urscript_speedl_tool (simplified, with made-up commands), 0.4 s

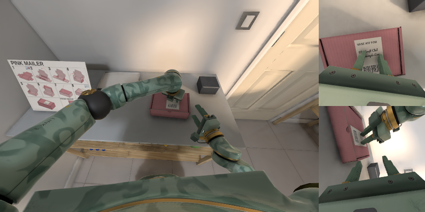R 178 434 275, -23 20 95, 2 -98 21, 60. L 85 489 404, 16 94 31, 88 0 -47, 36. Base. Camera 1357, 0 81 58, 100 0 0

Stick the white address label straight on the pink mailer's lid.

right: speedl(in_tool([0.000, -0.001, -0.001, 0.00, 0.00, 0.00]), a=5)
right: rq_move(116)
left: speedl(in_tool([-0.067, 0.031, -0.045, 0.00, 0.00, 0.00]), a=5)
left: rq_move(172)
set_base([0.000, 0.000, 0.000])
